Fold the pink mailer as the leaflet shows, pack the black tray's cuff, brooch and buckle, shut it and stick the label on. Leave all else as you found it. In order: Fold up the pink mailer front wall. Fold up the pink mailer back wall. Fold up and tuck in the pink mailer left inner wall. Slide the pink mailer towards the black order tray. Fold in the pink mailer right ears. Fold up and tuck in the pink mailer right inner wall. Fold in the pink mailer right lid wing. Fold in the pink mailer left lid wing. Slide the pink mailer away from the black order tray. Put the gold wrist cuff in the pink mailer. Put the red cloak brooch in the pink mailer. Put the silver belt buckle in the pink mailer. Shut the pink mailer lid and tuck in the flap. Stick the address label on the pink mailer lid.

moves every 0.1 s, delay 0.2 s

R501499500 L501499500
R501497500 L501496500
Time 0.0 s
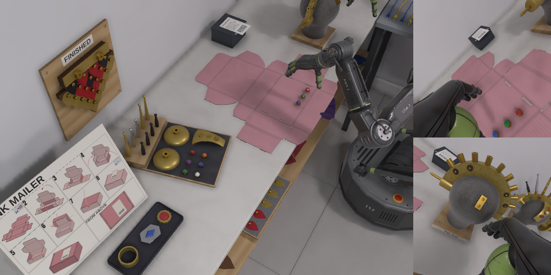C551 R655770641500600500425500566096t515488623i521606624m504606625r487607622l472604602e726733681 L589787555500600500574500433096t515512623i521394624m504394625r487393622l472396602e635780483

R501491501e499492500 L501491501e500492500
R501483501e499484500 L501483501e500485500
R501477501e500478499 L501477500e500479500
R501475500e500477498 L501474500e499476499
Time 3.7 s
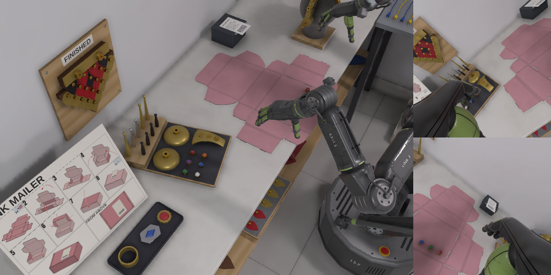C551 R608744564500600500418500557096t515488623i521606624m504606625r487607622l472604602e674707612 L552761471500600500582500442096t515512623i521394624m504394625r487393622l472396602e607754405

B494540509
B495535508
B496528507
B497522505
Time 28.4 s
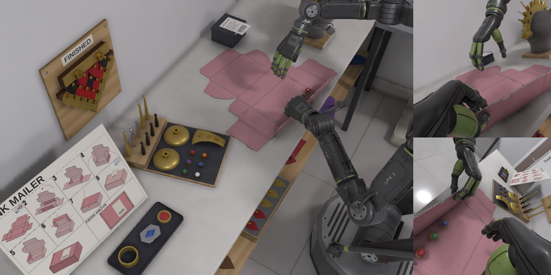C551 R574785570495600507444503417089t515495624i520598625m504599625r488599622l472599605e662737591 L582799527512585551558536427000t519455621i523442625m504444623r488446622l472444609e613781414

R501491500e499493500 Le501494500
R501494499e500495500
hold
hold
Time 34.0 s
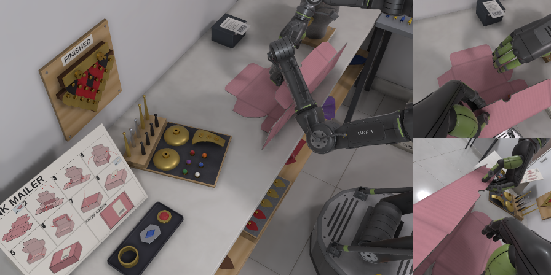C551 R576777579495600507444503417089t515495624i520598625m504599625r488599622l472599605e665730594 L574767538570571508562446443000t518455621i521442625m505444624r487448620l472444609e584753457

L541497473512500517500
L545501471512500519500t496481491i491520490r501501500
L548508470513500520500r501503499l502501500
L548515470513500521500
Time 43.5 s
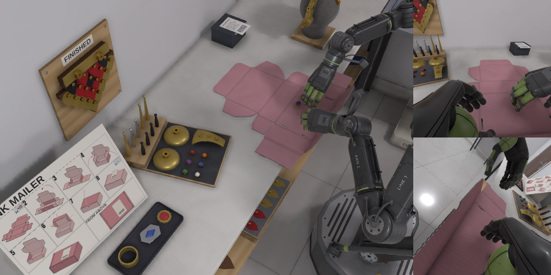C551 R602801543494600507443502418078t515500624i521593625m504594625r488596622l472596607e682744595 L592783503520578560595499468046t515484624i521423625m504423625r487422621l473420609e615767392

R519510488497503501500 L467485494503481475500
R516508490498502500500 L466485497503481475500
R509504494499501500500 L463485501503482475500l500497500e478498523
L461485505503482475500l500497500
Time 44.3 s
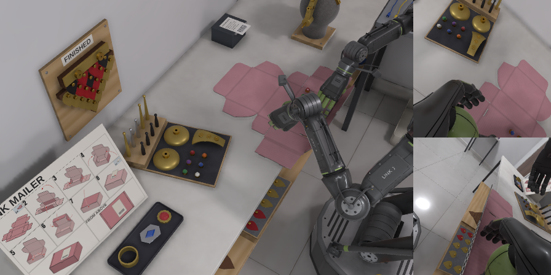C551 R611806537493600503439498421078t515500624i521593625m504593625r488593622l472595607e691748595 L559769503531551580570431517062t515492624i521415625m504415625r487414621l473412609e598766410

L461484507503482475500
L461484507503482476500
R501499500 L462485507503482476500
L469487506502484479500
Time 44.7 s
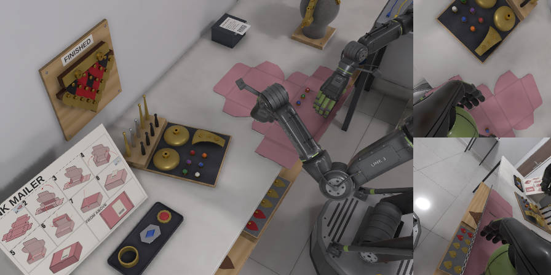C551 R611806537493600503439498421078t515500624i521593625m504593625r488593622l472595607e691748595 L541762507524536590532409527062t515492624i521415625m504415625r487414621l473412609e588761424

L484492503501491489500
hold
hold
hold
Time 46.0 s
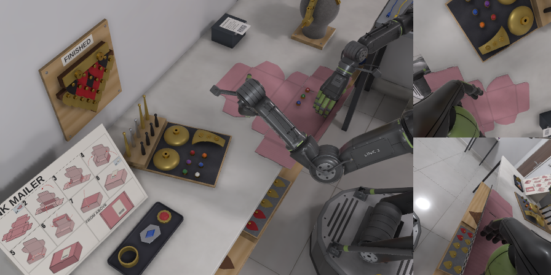C551 R612806537493600503439498421078t515500624i521593625m504593625r488593622l472595607e691748595 L530758509515529595505404528096t515510624i523397625m506396626r490458578l478461581e581755434

L501499500r500500498l500499497
L501501500r500500498
Re498502502 L501504500r500500498e499504500
R501498500e498504503 L502507500e499508500
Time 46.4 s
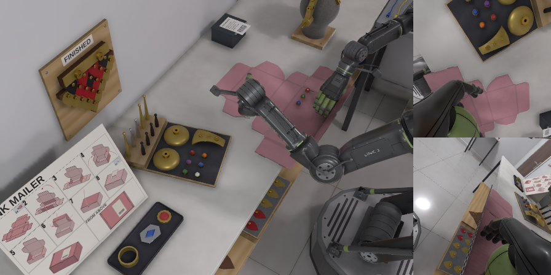C551 R611806537493600503439498421078t515500624i521593625m504593625r488593622l472595607e691748595 L530758509515529595505404528096t515512623i524395624m507394625r490460567l479461561e581755434

Re499507503 L501510500e499511501
Re499508503 L501511500e499512501
Re498510503 L501514500e499515501
Re498511504 L501516499e499517501
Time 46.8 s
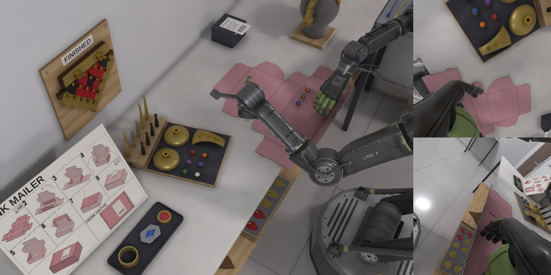C551 R612806537493600503439498421078t515500624i521593625m504593625r488593622l472595607e691749596 L530763509515529595505404528096t515512623i524395624m507394625r490460566l479461560e581758434

Re497512504 L501518499e499519501
Re497512504 L501519500e499520501
Re497513504 L501519500e499520501
Re497513503 L501519500e500520501
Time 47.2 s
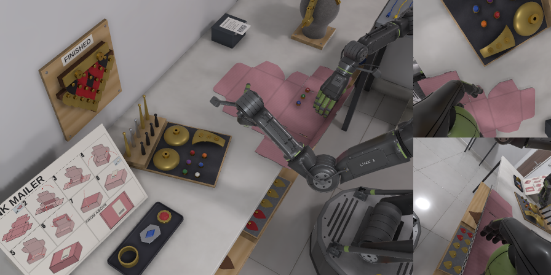C551 R612806537493600503439498421078t515500624i521593625m504593625r488593622l472595607e691754598 L530771509515529595505404528096t515512623i524395624m507394625r490460566l479461560e581766434

Re496512503 L501519500e500520501
Re496512503 L501519500e500520501
Re496512503 L501518499e499519501
R500499500e497511502 L501516499e499518501
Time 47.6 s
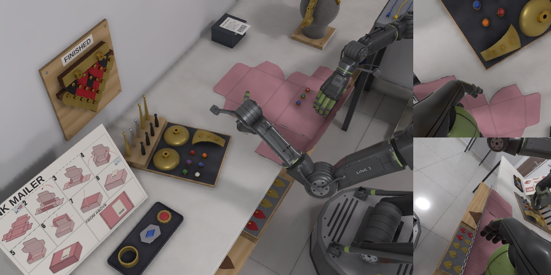C551 R612806537493600503439498421078t515500624i521593625m504593625r488593622l472595607e690760599 L530780509515529595505404528096t515512623i524395624m507394625r490460566l479461560e581775434

Re497509502 L501514500e500515501
R501500500e497508502 L501512500e500512501
R501500500e498506501 L501510500e500510500
Re498505501 L501507500e499508500
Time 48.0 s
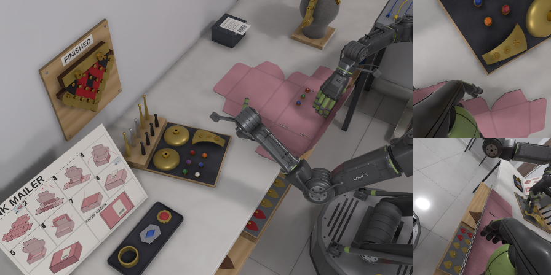C551 R611806537493600503439498421078t515500624i521593625m504593625r488593622l472595607e688764600 L530787509515529595505404528096t515512623i524395624m507394625r490460566l479461560e581783434

L501504500
hold
hold
hold
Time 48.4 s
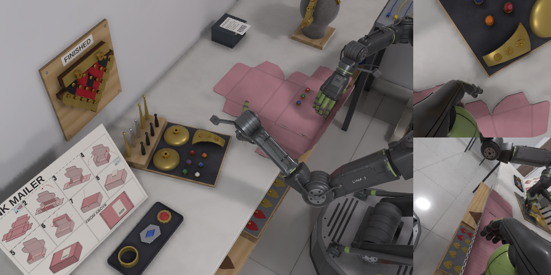C551 R612806537493600503439498421078t515500624i521593625m504593625r488593622l472595607e688767601 L530790509515529595505404528096t515512623i524395624m507394625r490460566l479461560e581786434

R500506499
R499511499501500501500
R499512499
R499511499
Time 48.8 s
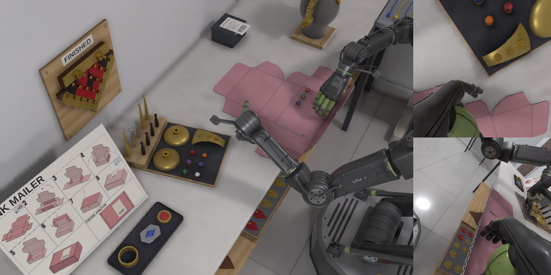C551 R611808537493600503439498421078t515500624i521593625m504593625r488593622l472595607e688767601 L530790509515529595505404528096t515512623i524395624m507394625r490460566l479461560e581786434

R500507499
Rt500501500
hold
R501503500500500500500t500502500
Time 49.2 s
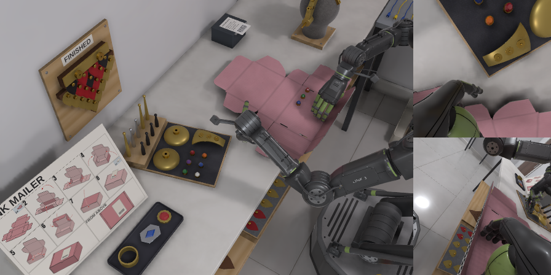C551 R611811537492600504439498421079t515499624i521593625m504593625r488593622l472595607e688769600 L530790509515529595505404528096t515512623i524395624m507394625r490460566l479461560e581786434

hold
Rt500503501
Li499500500r500500501
Rt500504501m499501501 Li498500500m499500500r500502512l501502505
Lm498500500r498492537l501500525
Rt499504500 Li498500500r497461554l497477546
Lm498500500r497435543l492442540
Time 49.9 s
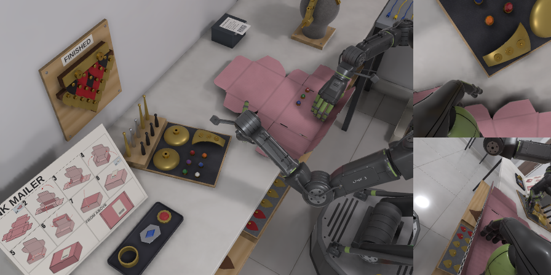C551 R611811537492600504439498421078t515499625i521593625m504592625r488593622l472595607e687769600 L530790509515529595505404528096t515512623i523394624m506394625r490462573l479462562e581786434

Rt499505500 Lr498448521l492439520
Lr501471501l496456497
Lr501487497l500485495
L501500501l500493496
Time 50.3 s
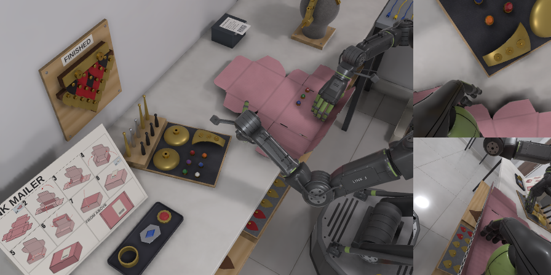C551 R611811537492600504439498421078t515500624i521593625m504593625r488593622l472595607e688769600 L530790509515529595505404528096t515512623i521394624m504394625r487403624l472407608e581786434

L504506507501503505500r500494499
Rt500505501 L507512515502505510500
L508515518502505512500l501500500
L508514519502505512500l501501501
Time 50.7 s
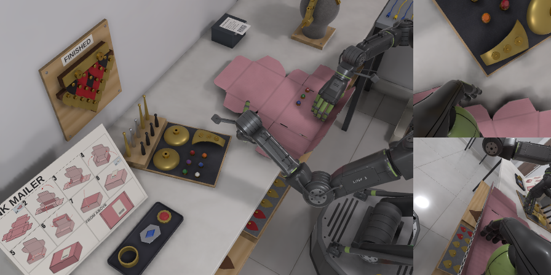C551 R611811537492600504439498421078t515500624i521593625m504593625r488593622l472595607e688769600 L531792511516529594510404527096t515512623i521394624m504394625r488393621l472397602e582787434

L507508521502506507500
L506502523502506502500l500499500
Rt500505500 L505500524502506500500
L504499524502506500500
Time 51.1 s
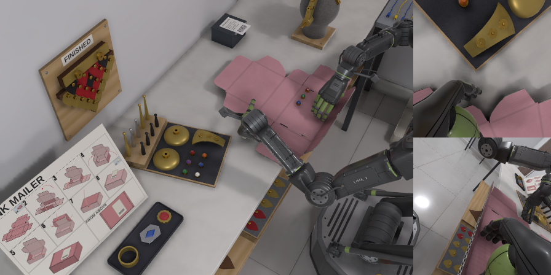C551 R611811537492600504439498421077t515501625i521593625m504593625r488593622l472595607e688769600 L534797520521528594525406523096t515513623i521394624m504394625r488393622l473397603e585791436

L504499523501506499500
R501503499 L506498523502507499500l499500500
L510496515507509500500
Rm501502500 L514495508511510500500l497501501
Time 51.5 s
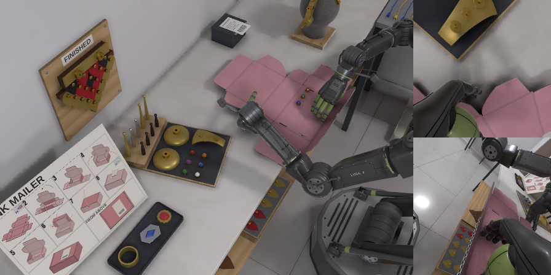C551 R610811537492600504438498421077t516501624i521593625m503593625r488593622l472595607e688769600 L536797530530526592526405518096t515513623i521394624m504394625r488393622l474395602e583789444

L515494504513511500500
Rt498503500 L515494503513511500500
Rm501502501 L514496501512510499500
Rt498502501 L515498499512508499500l499500500
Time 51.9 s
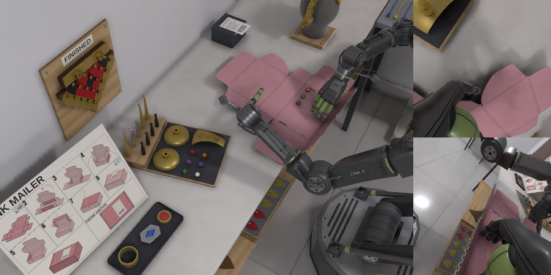C551 R611811537492600504438498421076t516502624i521593625m503593625r488593622l472595607e687769600 L542795534545512589528404499096t515513623i521394624m504394625r488393622l472396602e585790446

L515498499512508499500
R501502500t498497500i500504500m501506500r500504500l500503499 L514498499511507498500
R497497502502499500500t498494500i500506500m501508500r500506500l500504498 L509499500506504499500
R492491505504498501500t498493500m501509500r500505500 L505499500m500502501
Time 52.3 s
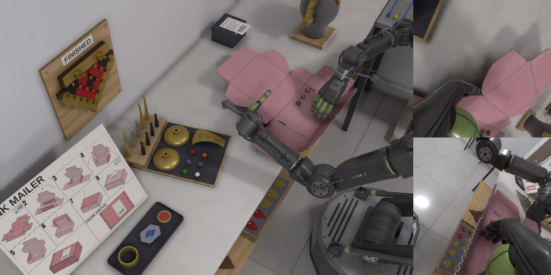C551 R610811537492600504438498421076t515502625i521593625m504593626r488594622l472595607e688769600 L548793533556497583526406479096t515513623i521394624m504392625r488393622l471396603e588793445

R489486506504497501500t500495500 Ll500499499
R485485507504497501500m500499499
R471488514502499500500m499497499
R460495519499500498500t501500500m499497500 Lm500502500l500497498
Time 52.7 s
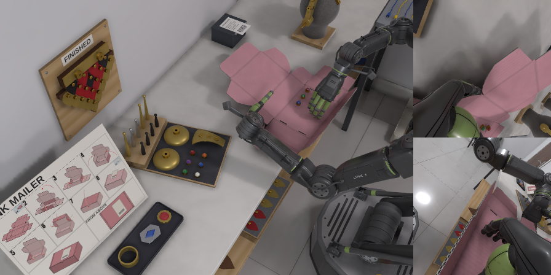C551 R606807539492599509441502419090t514495625i521599625m505602626r488599622l472597606e684767600 L549794533558494582525406475096t515513623i521394624m504393625r488393622l471397603e589795445

R471506514498500498500
R490514505499500499500
R502519500l500502499 Ll500496497
R503518499500500500500
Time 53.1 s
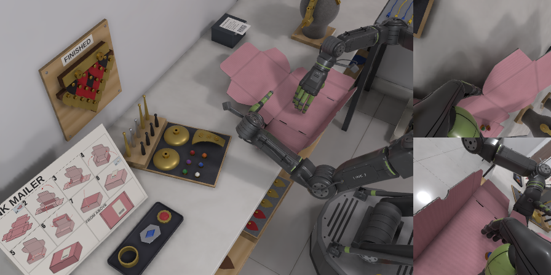C551 R593807545494600508441503419089t515495625i521599625m504599625r488599622l472597606e675766597 L549794533557494582525406475096t515513623i521394624m504394625r488393622l472397603e589795445

R503515500500500498500 Ll499496497
Lm501503501l499496497
Lr500503501
Rm501501501
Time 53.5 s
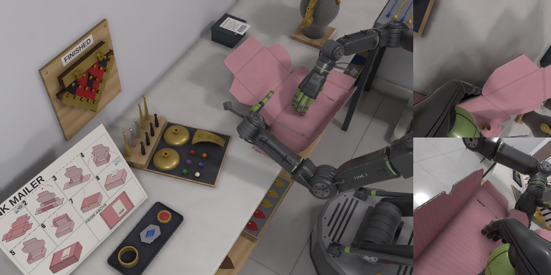C551 R593810545492600505441500419088t515495625i521599625m503598625r488599622l473597606e676768597 L550793533557494582525406476096t515513623i521394624m504392625r487391621l473396602e589795445

Rt500500499i500500501 Lm500503501r500503501
Lr500503501
R503512500503498497500m501502501 L502499497501498499500m500503500l499497498
R503512499503496497500 L503499494501497499500r501504501
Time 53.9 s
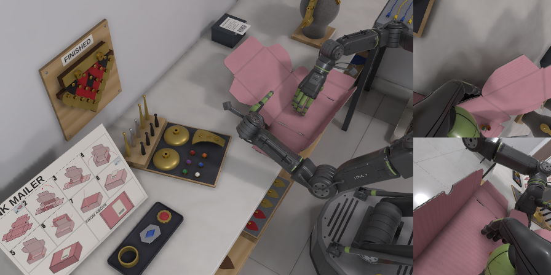C551 R593810545492600505441499419088t515495624i521598626m504598625r488599622l473597606e676768597 L550794533557494582525406476096t515513623i521394624m504393625r487392621l472396602e589795445

R503512499503495497500 L503499492500496500500m500503500l498497498
R503512499503495497500m502502501 L503499492499496500500
R504512498503495497500 L503499492500496499500
R504512498503496497500t498501501i500499500 L503500493500496499500r499503501
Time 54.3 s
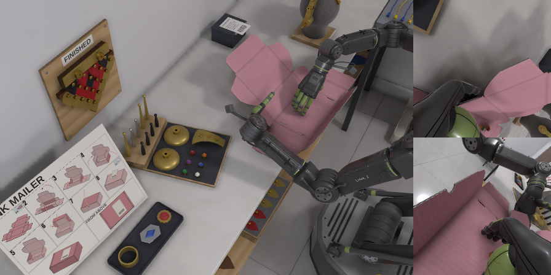C551 R593810545492600504445499416089t517494624i521599626m503598625r488599622l473597606e675768596 L550793531554494584526406476096t515513623i521394624m504395625r488393622l472395602e591797443

Rt497502501i500499499m503503501 L502499495
hold
Ri501499499 L501499499m499501500r499503500
Rt496503500i501499500
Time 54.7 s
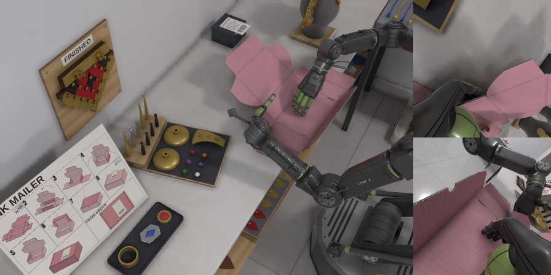C551 R593810545491599505448499415089t517494624i520599625m503598625r488599622l473597606e675768596 L551793529550493586527406477096t515513623i521394624m504395625r488393622l471395602e593799440

Rm503504501 L504499503500502503500m499500500r498503500
L512500513502507511500l499497497
L519500520504512518500r499503501
Rt498503501i500499501 L521498516506512521500m500502501l500498498
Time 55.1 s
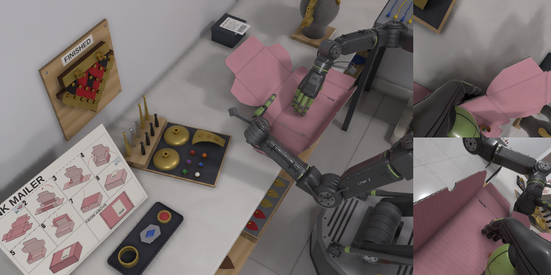C551 R593810545491599505448500415089t515494624i521599625m504598625r488599622l472597606e675768596 L552794529552495585530408476096t515513623i521394624m504394625r487393621l471395602e593799440

L520495506508510523500
Rm503505501 L519494497510508523500m501499500r500501501
L517493492511507523500i500503501r501498500l500499499
L516495489511508524500i500504501l500499500
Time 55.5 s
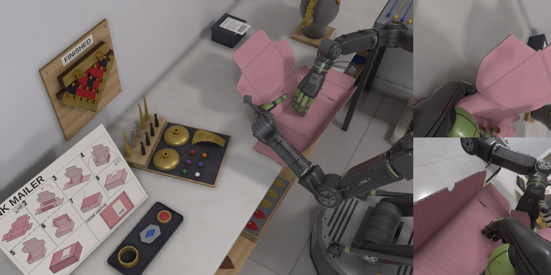C551 R593810545491599505448499415089t514495625i521599625m504599625r488599622l472597606e675768596 L560794533564507576553424462096t515513623i521392623m504395626r487396622l472396602e595801441

Rt499502500i501498500m502503501 L516497489511509524500i500505502
L515498489511509524500i501505502r500499500
Rt500502500 L514499488511508524500i502506502
Ri501498501m501503501 L514501489512508524500
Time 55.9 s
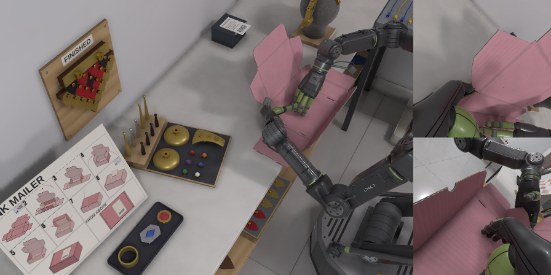C551 R593810545491599505448499415089t514495625i521599625m505599625r488599622l472597606e675768596 L566793528568519571569452446096t515513623i519391623m504394625r488394622l472395602e601805434

R505512499 L512501491512508521500i503507502
Rm501503502 L507499495507505512500
L504498500503502505500i504505502
Rm500503502
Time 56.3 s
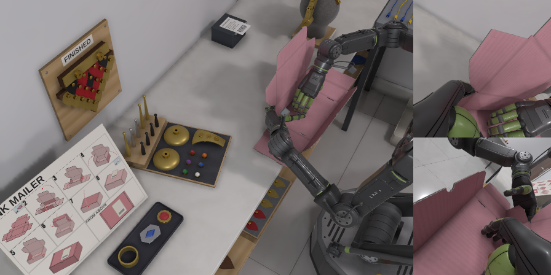C551 R593810545491599505448499414089t514495624i521598626m505599625r488599622l472597606e675768596 L570795523568529568573483434096t515513623i519395624m504394625r488393622l472395602e607808428

Rt501503500
Li504504501
Ri500499500
R504512499503499496500t501504501 L502496501500501501500i504505501
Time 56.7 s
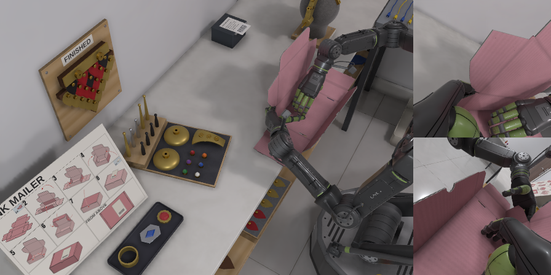C551 R593810545491599504449499414089t514494624i521598626m505599625r488599622l472597606e675768596 L570796523567529568573484434096t515513623i520395624m504394625r488393622l472395602e608809427

Rt502504501m500503501 L495495497497497494500i504506502
Rm500503501 L487496491493492485500i502507502
Rt502503501 L481497487491490481500i500508502
Rm500502501 L480498486491489480500t500496501i499510503m500504500r500504500l500503502
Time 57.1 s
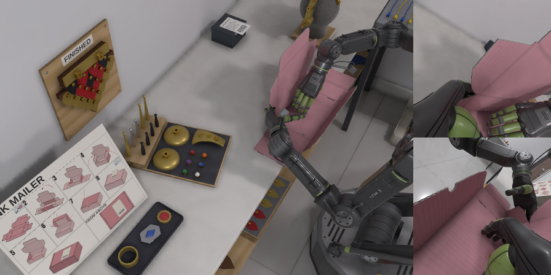C551 R593810545491599504449499414088t514496624i521599625m504599625r488599622l472597606e675768596 L569794523567526569574476437096t515513623i524399625m504394625r488393622l472395602e607808427

L481499490491490481500i499510503
Rt503502501 L484500494491491483500t500494501i497505501m500504500r500504500l500503502
L489498497492493487500t500496501i497497499m499500500r500506500l500505503
L495496499492494491500t500489502i497497499m500502500
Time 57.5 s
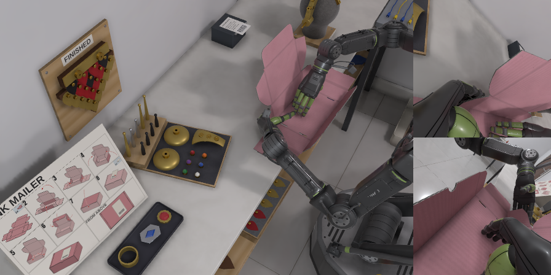C551 R593810545491599505449499414088t514496624i521599625m504599625r488599622l472597606e675768596 L560794518562517576571447453093t515509624i524405628m504397625r488397622l472397603e603805425

R504512500 L504493502491496496500t500481503i499501500m500504501
Ri501499500m500502501 L512491506491498499500t500478503i499505501m500505501
Rt503501500 L516490511490499500500t501480501i500507501m500505501
L516490516489499499500t500495500i500501500m500501500
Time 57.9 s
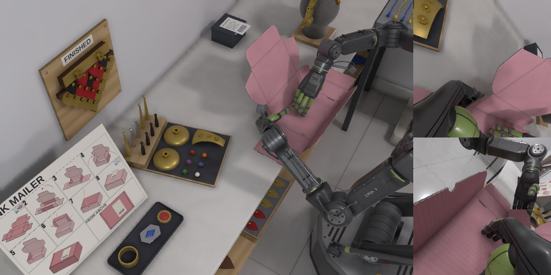C551 R593810545491599505449500414088t514496625i521598625m504599625r488599622l472597606e675768596 L559792518558520579568434467077t515495626i521406628m504400626r488402622l472402606e599803425

L515492522488498498500t500506499i500498499m500499499r500501500l500501500
L514494525489498498500r500502500l500501501
Rt504501501i502499501 L510497518493499498500t500505500i500497499m500500499l500501501
Rm500501502 Lt500499499i500498498m500501500
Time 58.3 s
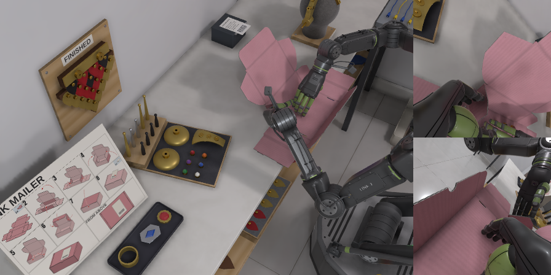C551 R593810545491599505449499414088t514496624i521598625m504599625r488599622l472597606e675768596 L566789526556532576567428480066t515487627i520411628m504402626r488403622l472403606e593799431

L500500501500500500500t500496500i500499499m500502501
Lt500495500i500500499
Rt501503500i500498500m500500501 L500499500t500494499i500503499m500504500r500502500l500501500
Rt500510501i500495501m500497500 L500497496502503504500t500501499i500501499m500502499r500499500l500498499
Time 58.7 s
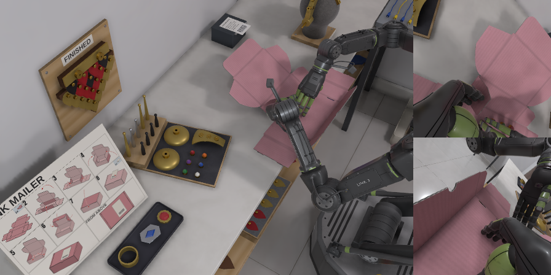C551 R593810545491599505449499414088t515496625i521598626m504599625r488599622l472597606e675768596 L568789529556534575566427484066t515488626i520410627m504403626r488404622l473405607e591798435

Rt500518502i499491501m500495500 L499493489507510514500t500499499i500502499m500502499
L498490484511515522500t499519499i501491499m500499500
Rt501514501i500492501 L498489482512516524500i501490498
Rt501508501i501494501m501497500 L498489482512517524500t500515499i501490498
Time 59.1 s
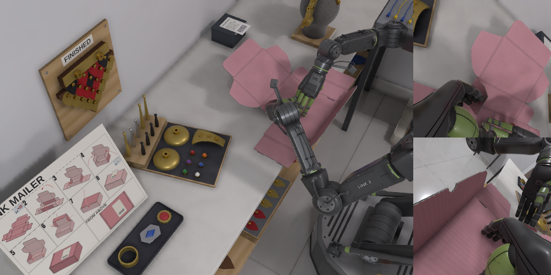C551 R593810545491600505449500414086t514497625i520598625m503599625r488599622l472597606e675768596 L567787526558537572574438473062t515486626i520411626m504406625r488404622l473406607e592798432

Rt502504500i501496501m500499500 L498489483512517524500i500497499
Rt501501500i501497500 L498489483512517524500i500501501
Rt501500500i501498501m500500501 L499488482512517525500i500503501
Rt501498500 L500489482512517525500t500502500i500500501m500497500r500498500l499496498
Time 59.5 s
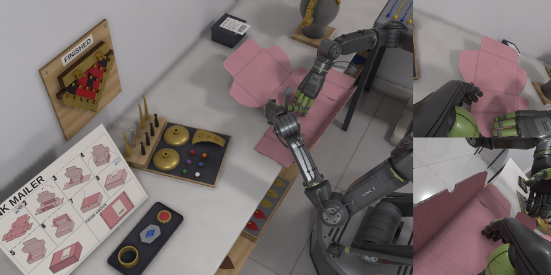C551 R593810544492600505449501414082t514501625i520598625m504597625r488599622l472597606e674768596 L567783518560547565580474445084t515502625i521401625m504404626r488403622l473405607e593798423

Ri501499501m500501501 L501490483512517524500i500499500e506503491
Rt501497500m500501500 L506493483512517524500m500498500
Ri501500500 L517498484512517524500
Rt501496499 L525501485512517524500
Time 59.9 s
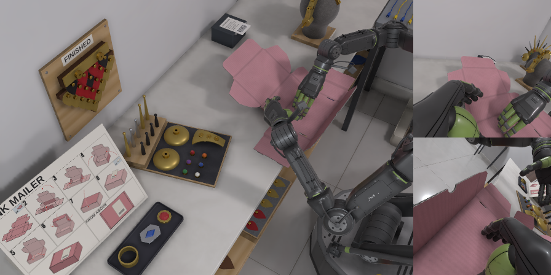C551 R593810544492600505449500414082t514501625i520598626m504597625r488599622l472597606e674768596 L567779510556557560565514425087t515504625i521402626m504402626r488402622l473404607e595798416

L529503485512517524500
L529504485512517524500
L529504485512517524500
L529504484512517525500
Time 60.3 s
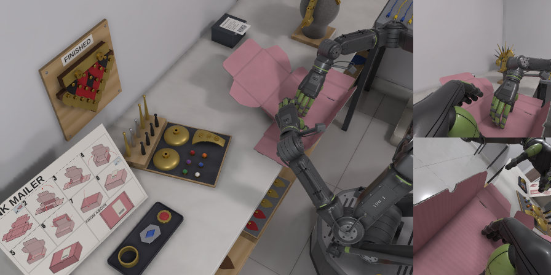C551 R593810545492600505449500414085t514498625i520598626m504597625r488599622l472597606e674768596 L578780503548566558534547418087t515504625i521402625m504402626r488402622l473404606e603802412

L529504484512517525500
L528505485511517524500
L527508486511516522500e518508499
L521520489509513517500
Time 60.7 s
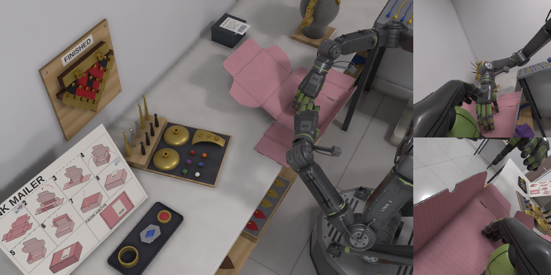C551 R593810545492600505449500414085t514498625i520598626m504597625r488599622l472597606e674768596 L590781496536571560492566426087t515504625i521402625m504402626r488402622l473404606e611806408

L511541494504507509500
L499545501
L490526508
L484505513t500498500i500501500r500502500l499499500
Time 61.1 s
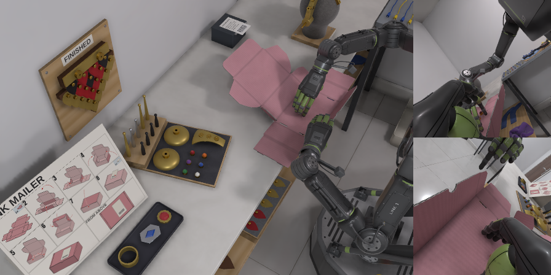C551 R593810545492600505449500414085t513498625i520598626m504597625r488599622l472597606e674768596 L597794492530572562468569435087t515504625i521402625m504402626r488402622l473404606e621809407

L481494516498500501500t500489502i500506501m500503500
L483491519497500502500t500496500i500505500m500504500r500504500l500502501
L487491522495500503500t500503500m500504500r500504500l500502501
L492493524494500503500t499506499i500502500m500505500r500504500l500503501
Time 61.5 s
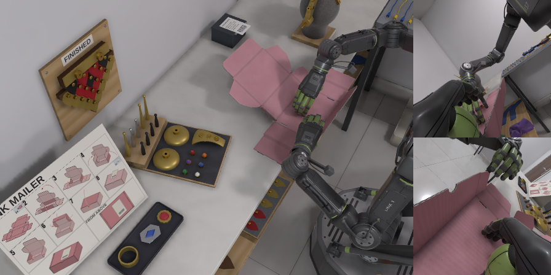C551 R593810545492600505449500414085t513498625i520598626m504597625r488599622l472597606e674768596 L590796497530573561467568434080t515500626i521405626m504403626r488403622l472403606e618810411

L497494525494499503500t499504499i500503500m500505500r500504500l500503501
L501495525494499503500t499502500i500504500m500505500r500504500l500503501
L506496524494500503500m500505500r500504500l500504501
L510497523495500503500i500503500r500504500l500503501
